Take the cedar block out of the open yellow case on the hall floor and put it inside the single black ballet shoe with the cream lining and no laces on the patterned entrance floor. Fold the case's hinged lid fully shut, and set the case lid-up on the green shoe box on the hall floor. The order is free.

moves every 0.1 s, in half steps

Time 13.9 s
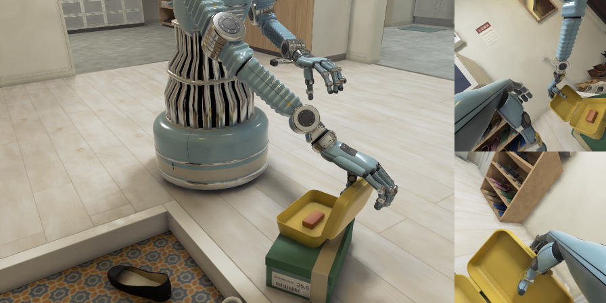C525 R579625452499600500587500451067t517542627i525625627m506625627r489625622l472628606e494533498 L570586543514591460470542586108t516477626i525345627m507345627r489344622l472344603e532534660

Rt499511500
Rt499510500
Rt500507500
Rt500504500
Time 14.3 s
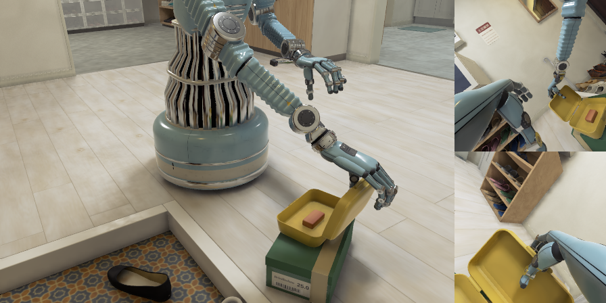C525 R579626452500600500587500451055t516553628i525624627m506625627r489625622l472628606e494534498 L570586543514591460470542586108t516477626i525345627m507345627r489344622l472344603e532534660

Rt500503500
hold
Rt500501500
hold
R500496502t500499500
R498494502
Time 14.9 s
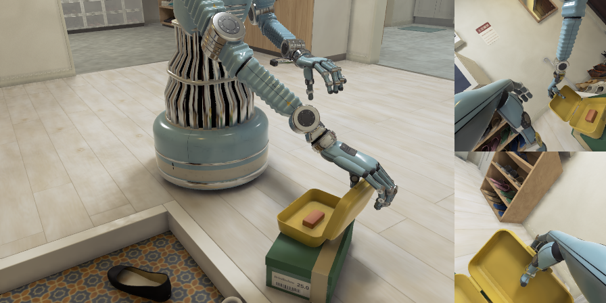C525 R579625453500600500587500451052t516556628i525624627m506625627r489625622l472628606e494534498 L570586543514591460470542586108t516477626i525345627m507345627r489344622l472344603e532534660

R498490500t500498500
R500486502
R498482502
R496478501
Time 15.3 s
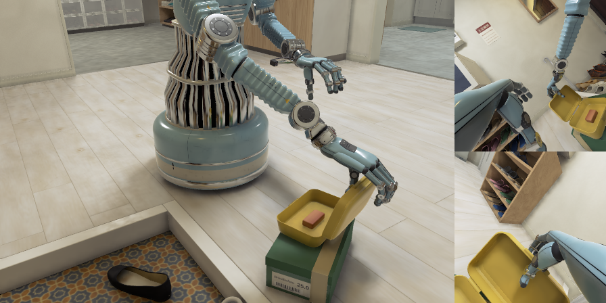C525 R578623453499600500587500451054t516554628i525624627m506625627r489625622l472628606e489534496 L570586543514591460470542586108t516477626i525345627m507345627r489344622l472344603e532534660

R498472502
R498464500t501499500
R500458500e474484474
R500452500e474480472
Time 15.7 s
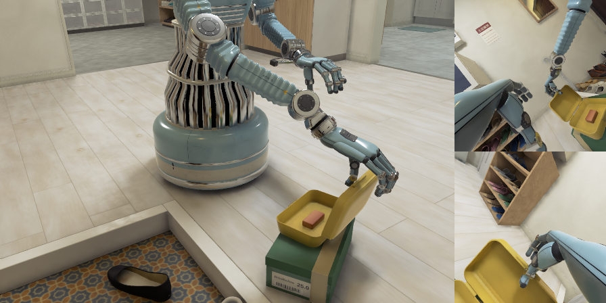C525 R578615453500600500587500451055t517553628i525624627m506625627r489625622l472628606e483533492 L570586543514591460470542586108t516477626i525345627m507345627r489344622l472344603e532534660

R495448503e468482473
R477450521500504500500t499500500e444494480
R454458538500506502500e426508491
R439474546497508504500e421520505
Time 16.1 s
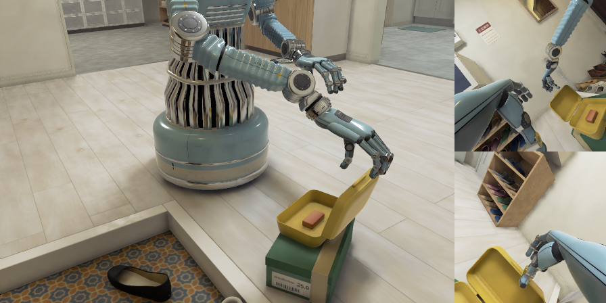C525 R573605457499600499586500449055t516553628i525624627m506625627r489626622l472628606e471532488 L570586543514591460470542586108t516477626i525345627m507345627r489344622l472344603e532534660

R432492551497510506500e427524516
R432512553497512508500e438530525
R436528549497512508500e449532531
R447552543497510506500e468536538
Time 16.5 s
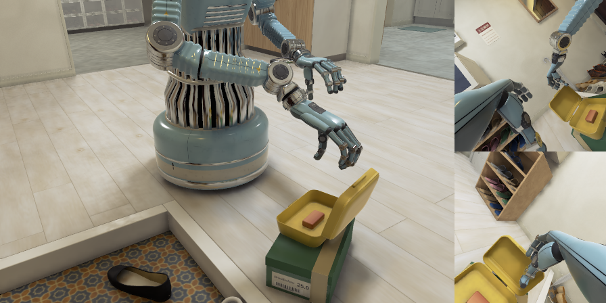C525 R559606468494600497581503441055t516553628i525624627m506625627r489626622l472628606e457538494 L570586543514591460470542586108t516477626i525345627m507345627r489344622l472344603e532534660

R461570533497508506500e485536544
R477582519497506504500e504536543
R489582508
R495552505
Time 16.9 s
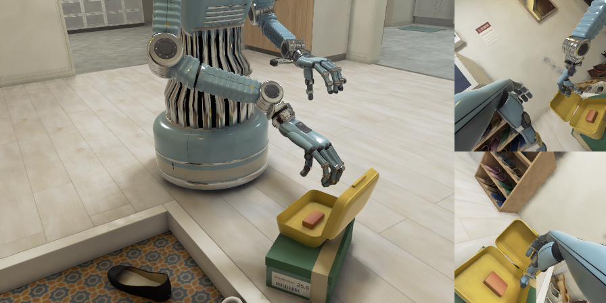C525 R553623472492600495578503438055t516553628i525624627m506625627r489626622l472628606e457545503 L570586543514591460470542586108t516477626i525345627m507345627r489344622l472344603e532534660

hold
R500500500
hold
R500506502
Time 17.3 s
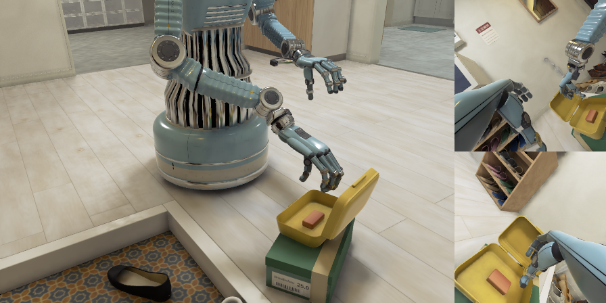C525 R553625473492600495578503438055t516553628i525624627m506625627r489626622l472628606e458546504 L570586543514591460470542586108t516477626i525345627m507345627r489344622l472344603e532534660

R503538505502506502500
R507572509503510505500
R508588511503510505500
R505588507502508502500
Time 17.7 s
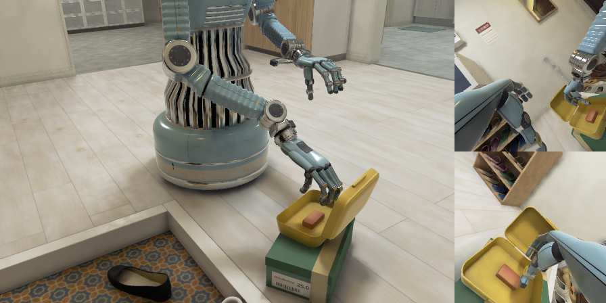C525 R554638474489599498574507434055t516553628i525624627m506625627r489626622l472628606e466551511 L570586543514591460470542586108t516477626i525345627m507345627r489344622l472344603e532534660

R504584503e572512545
R502576500e581504542
R502556500498502500500e575498537
R499538506500502500500e559494527
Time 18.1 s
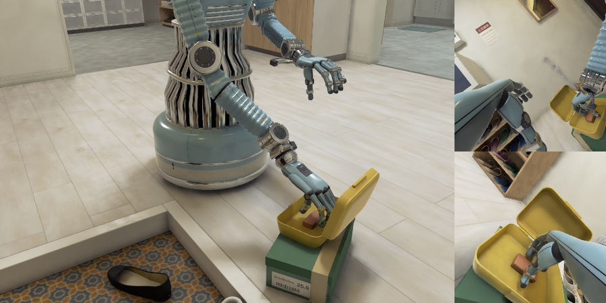C525 R554654474489599498573507432055t516553628i525624627m506625627r489626622l472628606e482552519 L570586543514591460470542586108t516477626i525345627m507345627r489344622l472344603e532534660

R499518504e534494515
Re513498506
hold
Rm501500500
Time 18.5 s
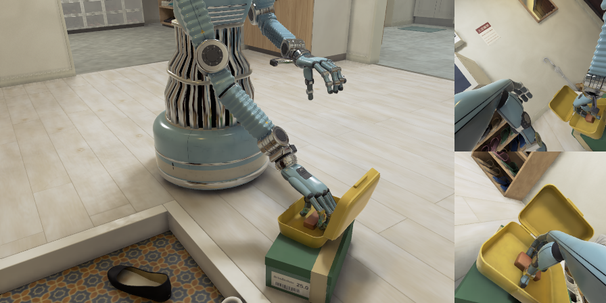C525 R554655474490599497573505432054t516553628i525624626m506624627r489626622l472628606e486552521 L570585543514591460470542586108t516477626i525345627m507345627r489344622l472344603e532534660

Rt500501500i500498501m501499500r500499500l500499500
R498504502t500505500i500494501m500495500r500495500l500495500
R498500502m500495500
R498498502t500505500m500495500r500495500l500495500
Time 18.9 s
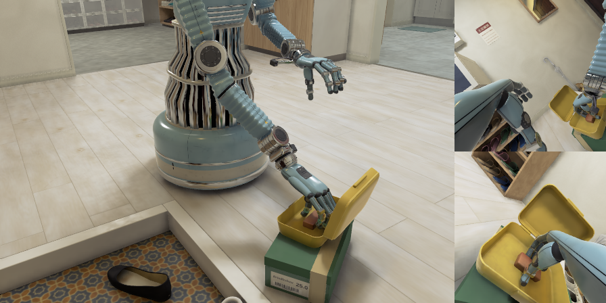C525 R554655475490599498573506432046t516557628i525619627m507620627r489621622l472624606e485552521 L570586543514591460470542586108t516477626i525345627m507345627r489344622l472344603e532534660

Rt500504499i500495500m500495500r500495500l500495500
Rt500504499i500495500m500495500r500495500l500495500
Rt500504499i500495500m500495500r500495500l500495500
Rt500505499i500495500m500495500r500495500l500495500
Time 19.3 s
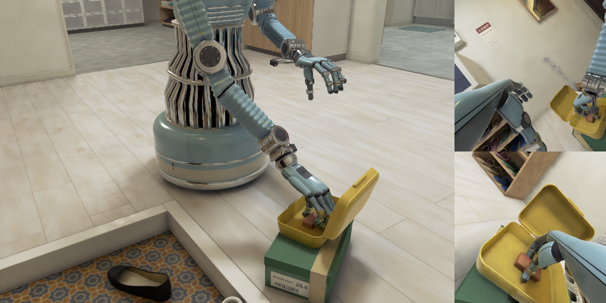C525 R554655475489599498573507432035t516562627i525614627m507614627r489615622l472618606e484552520 L570585543514591460470542586108t516477626i525345627m507345627r489344622l472344603e532534660

Rt500501500i500495500m500499500r500495500l500495500
Rt500504500i500498500m500499500r500494500l500495500
Rt500512499i499493499m500496499r500498500
Rt501521496i499488498m500493498r500497500
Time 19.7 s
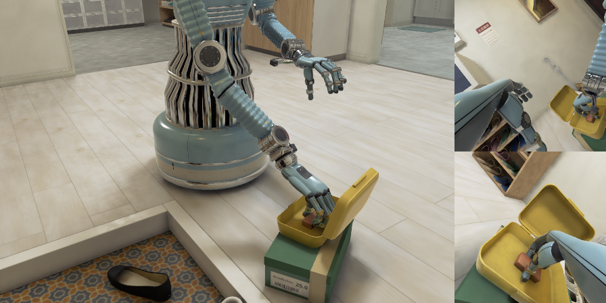C525 R554655475489599498573507432032t516565627i525613627m507613627r489613623l472612606e484552520 L570585543514591460470542586108t516477626i525345627m507345627r489344622l472344603e532534660

Rt501522495i499487497m500493498r500497499
Rt501524495i499483497m499489498l500496500
R498488500t501522495 Lt500493501i500510500m500509500r500509500l500505503
R500460498i498482497 Lt500491502i500512500m500511500r500511500l500509503
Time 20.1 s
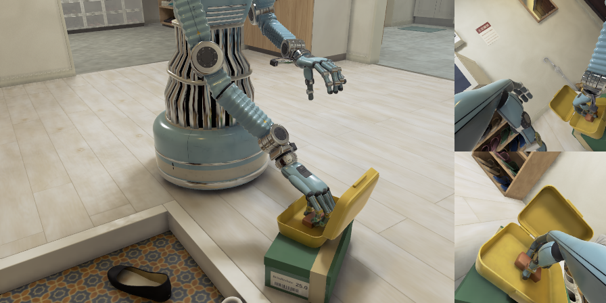C525 R554653475489599498573507432029t516568627i525614628m506614628r489614623l472609606e482552520 L570586543514591460470542586108t516474627i525350628m506350627r489349623l472347605e532534660

R496436499i498481496m500488497 Lt500490500i500506500m500505500r500505500l500507502
R480426501500500500500 Lt500495501i500503500m500504500r500504500
R458430498498504498500 Lt500497500i500501500m500501500
R428454495496510497500 Lt500497502i500504501m500502500
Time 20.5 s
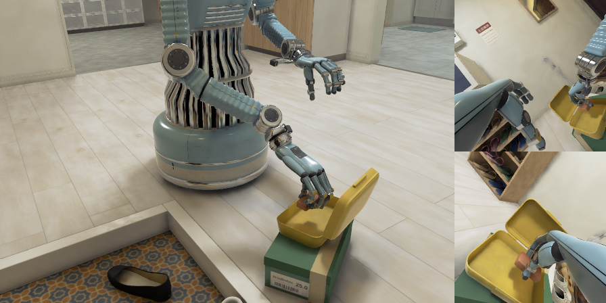C525 R548638474490599497571505430029t516568626i524614628m507614628r489614623l472609606e463552514 L570585543514591460470542586096t516468629i525356627m506355627r489355622l472353606e532534660

R414478493494514497500 Lt500501500i500501500m500501500
R444492494494510497500 Lt500499499
R482498495498504498500 Lt500499500i500501500m500501500
Lt500493501i500505501m500503501
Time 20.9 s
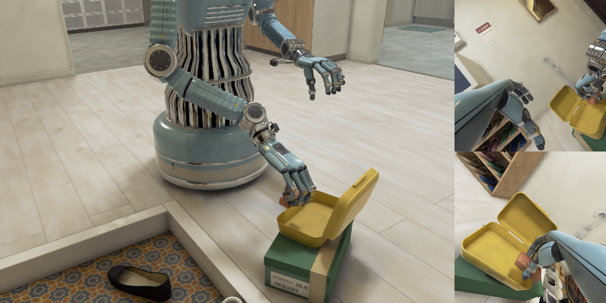C525 R538637473491599496567503426029t516568626i524614628m507614628r489614623l472609606e451553517 L570586543514591460470542586093t516466629i525357628m506356627r489355622l472353606e532534660

R500500500 Lt500499500i500501500m500501500
Lt500498499i500502500m500502500
R486500500498504500500 L499502490502498500500t500502497i500496499m500499499e507508493
R446498496494512497500 L502508456506496503500t500501498m500499500e513532469
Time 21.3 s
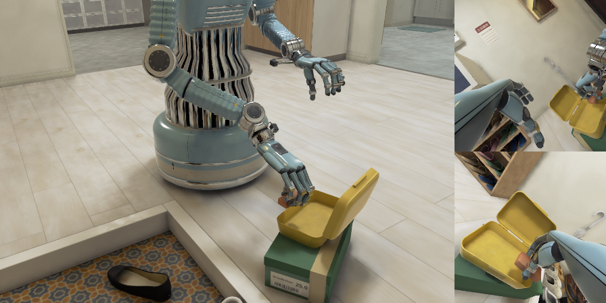C525 R536636474491599495565502424029t516568626i524614628m507614628r489614623l472609606e451553517 L569586541514591462470541586090t516465627i525358628m506357627r489355622l472353606e532535660

R410496491491522493500e434500535 L507512424509492505500e517558440
R395496489489528490500 L507514412513490508500i500499500e513564425
R392498490489530490500 L505516414513490508500e514562417
R392498490491530491500 L505514414513490506500e515556413
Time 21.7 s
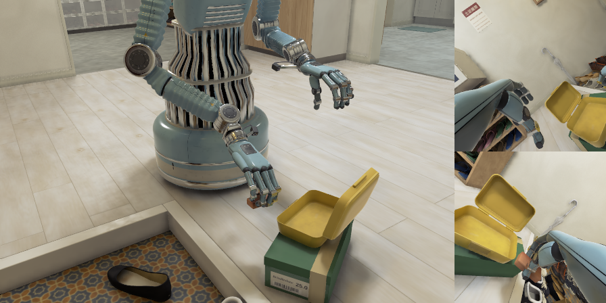C525 R513636472496599489548492413029t516568626i524614628m507614628r489614623l472609606e436553526 L571590523511595471461531587092t516465627i525356627m506356627r489355622l472352606e535548644

R392500490492532489500 L507514414513490506500e525550411
R394498491494534489500 L505514414511492508500e544542409
R394500491496534489500 L507516414511492508500e558534409
R395502489497536490500 L506516416511492508500e561528404
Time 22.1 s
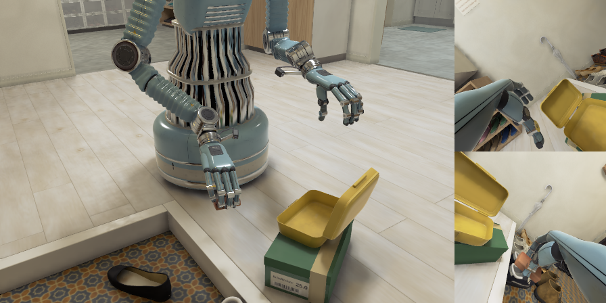C525 R491635470501599485525485404029t516568626i524614628m507614628r489614623l472609606e426551537 L571594504507598481454520586092t516465627i525356627m506356627r489355622l472352606e543557624

R395504489501536492500 L506516416513490506500e551520400
R395506489503536492500 L506516416513490506500e542512395
R395508489505534493500 L507514414511492508500e546502396
R397512489509534495500 L507516414511492508500e548494394
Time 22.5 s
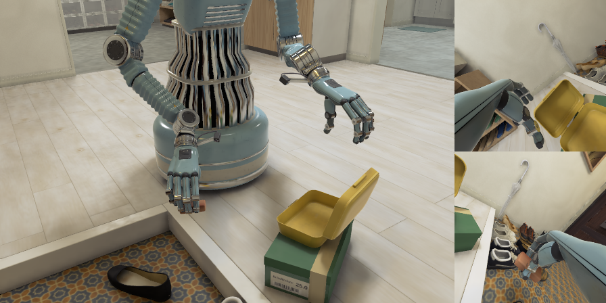C525 R468637468504599488498488401029t516568626i524614628m507614628r489614623l472609606e419548543 L572598486503600491447509584092t516465627i525356627m506356627r489355622l472352606e553560601

R399516487510534497500 L509514414511492506500e538488392
R401524487512532498500 L506514416511492506500e534478392
R403530488512530498500 L504516418511492508500e536468392
R407538488512530500500 L505518422511492508500e535460396
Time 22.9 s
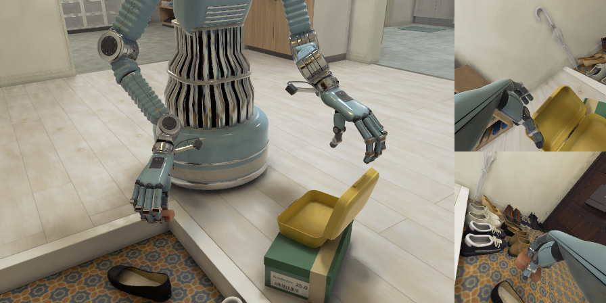C525 R446643466505600497474498404029t516568626i524614628m507614628r489614623l472609606e415546543 L573602468498600501441498581092t516465627i525356627m506356627r489355622l472352606e561555577

R413552489512528502500 L508524430509492505500e524458404
R425566491512526502500 L506532444507494505500e505466424
R438574493510522503500 L502540458505496505500
R460574494508518503500 L502550474
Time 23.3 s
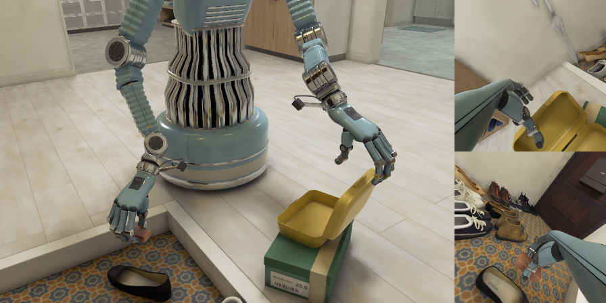C525 R431658465504600504457505410029t516568626i524614628m507614628r489614623l472609606e422550538 L574609457495600507438491578092t516465627i525356627m506356627r489355622l472352606e563547559

R481570495506512503500 L500556488500500500500
R492564497502506502500 L498560498
R500548500502502502500 L496552499
R504524503 L498530502
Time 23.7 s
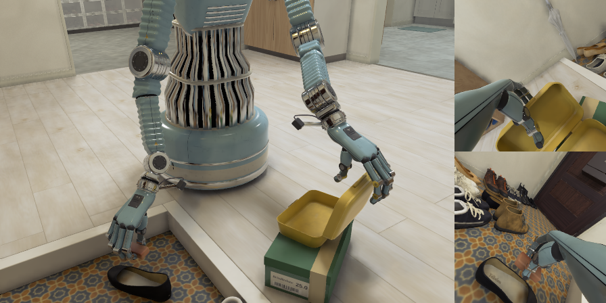C525 R429670465504600506453507412029t516568626i524614628m507614628r489614623l472609606e440555529 L574621456495600507438491578092t516465627i525356627m506356627r489355622l472352606e558545554

hold
hold
hold
Rt500513497i499488497m500492498r500497499 L467486530496502497500
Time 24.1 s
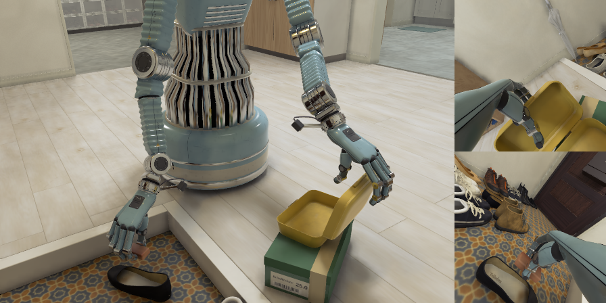C525 R429671465503600506453507412029t516568626i524614628m507614628r489614623l472609606e443555528 L573621456495600506438492578092t516465627i525356627m506356627r489355622l472352606e558545554

Rt500503500i500497500m500498500r500499500 L437472557491506495500
Rt500499500i500502500m500501500r500502500l500502500 L432476565489508492500
R500496500t500497500i500504500m500504500r500504500l500504500 L439486556489508492500e489534575
R500480500t500493501i500507500m500507500r500507500l500510500 L444498554489506494500
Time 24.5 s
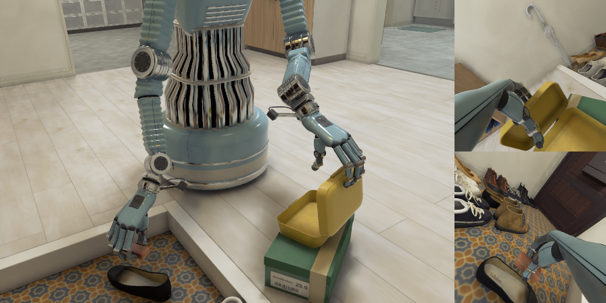C525 R429670465503600506453507412035t516565627i524617628m507617628r489616623l472611606e442555528 L560616469501600498442502581092t516465627i525356627m506356627r489355622l472352606e556555572

R500456500t500479501i500520499m500519499r500518500l500524500 L446508553491506495500
R499432504t500478501m500518499r500517500l501520500 L448516551491508495500
R503418510t500485500i500511499m500511499 L449522547491508493500
R504408515t500495500i500501500l500506499e413460542 L453530546491506493500
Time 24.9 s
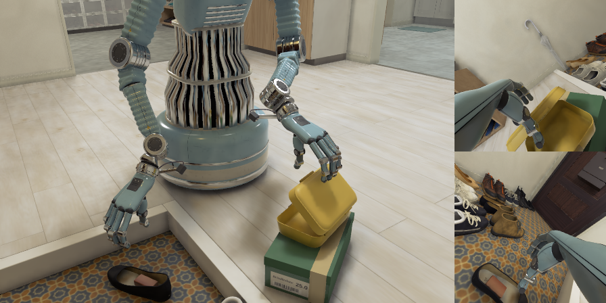C525 R429655466503600506452507412074t516544628i525635627m507634627r489634623l473633606e424551539 L549620479506599490447511584092t516465627i525356627m506356627r489355622l472352606e552559585

R506404515e421456531 L453538544489508494500
R506402515t500501500e429454526 L457548542489508494500
R506406515e440456522 L460554541489508492500
R504436511e462470511 L465558535489508492500
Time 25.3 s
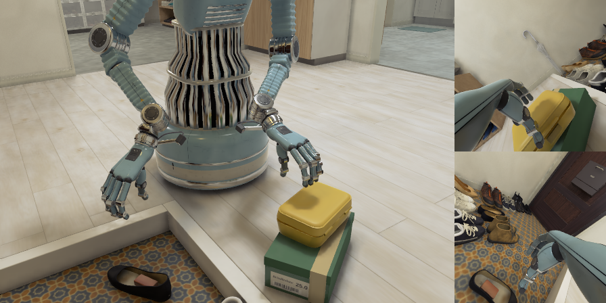C525 R431634469503600506453507412072t516545628i525633628m507634627r489634623l473636606e409541546 L540631488511598481453522585092t516465627i525356627m506356627r489355622l472352606e546560591

R503476505 L471564530491506495500
L481560521494504497500
L486550512
L495540505500500500500
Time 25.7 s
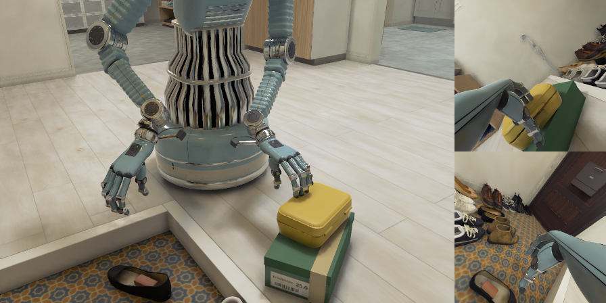C525 R431633469503600506453507412072t516545628i525633628m507634627r489634623l473636606e407540546 L537642492513596476455527585093t516465627i525356627m506355626r489355622l472352606e542560587

L497538504
L502532502i500501500
Li500503501
Lm501505503
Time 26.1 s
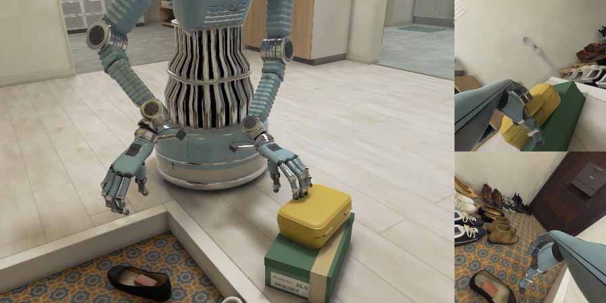C525 R431633470503600506453507412072t516545628i525633628m507634627r489634623l473636606e407540546 L536644492514595472456531584095t516465627i525353626m506353625r489355622l472352606e539559582

Li500505502
L501522504m501506504
L501496504i500506502m501507504
L501460506m501507505
L503426508i500505502m501508504e535510578
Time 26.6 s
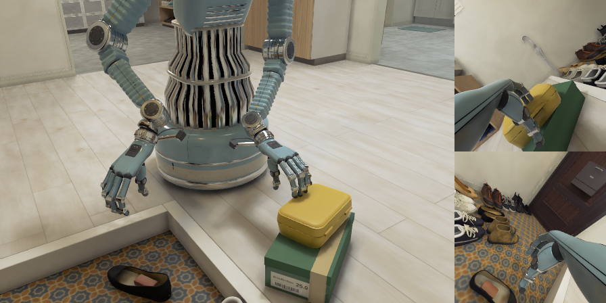C525 R431633469503600506453507412072t516545628i525633628m507634627r489634623l473636606e407540546 L536641493513596476455527585090t516465627i525358628m507358629r489355622l472352606e542560588

L504404515i500499500m500501500
R500498500 L502404525i500497499m500497498
L504404527
L503426523
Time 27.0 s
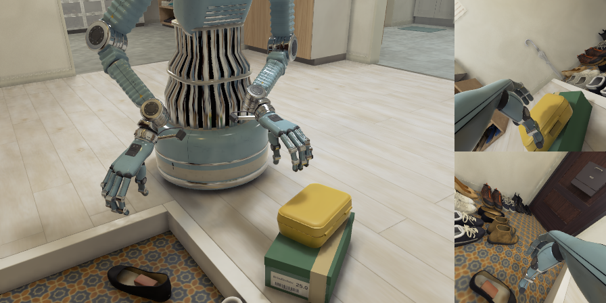C525 R431633469503600506453507412072t516545628i525633628m507634627r489634623l473636606e407540546 L537620497512597477455526586091t516465627i525357627m507357628r489355622l472352606e547561604

L502464512m499499499
hold
hold
hold
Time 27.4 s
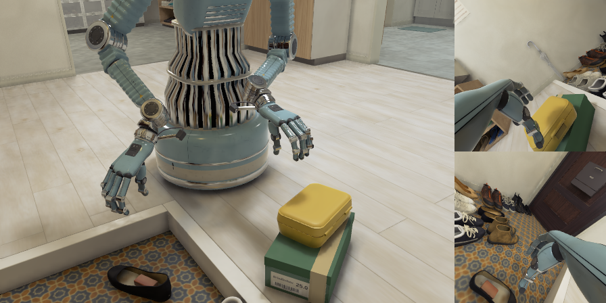C525 R431633469503600506453507412072t516545628i525633628m507634627r489634623l473636606e407540546 L537616499512597477455526586092t516465627i525356627m506357627r489355622l472352606e547560607

hold
hold
hold
hold
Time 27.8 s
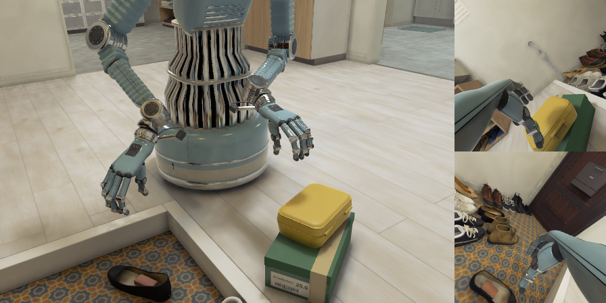C525 R431633469503600506453507412072t516545628i525633628m507634627r489634623l473636606e407540546 L537616499512597477455526586092t516465627i525356627m506356627r489355622l472352606e547560607

hold
hold
hold
hold
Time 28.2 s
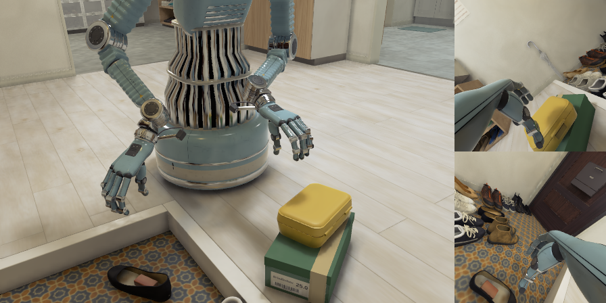C525 R431633469503600506453507412072t516545628i525633628m507634627r489634623l473636606e407540546 L537616499512597477455526586092t516465627i525356627m506356627r489355622l472352606e547560607

done
